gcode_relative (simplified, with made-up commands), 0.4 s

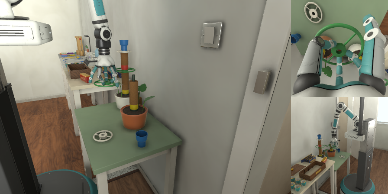R 406 134 249, 0 0 -100, 68 73 0, 38, tips 0 -26 145, 89 -29 145, 15 21 145, -17 23 146, -89 -29 145. Camera 289 -809 510, 33 87 -36, 94 -35 1

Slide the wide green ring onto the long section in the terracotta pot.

G91 G1 X46.9 Y-37.6 Z71.1 A-0.4 B-0.2 C14.6 S23.6
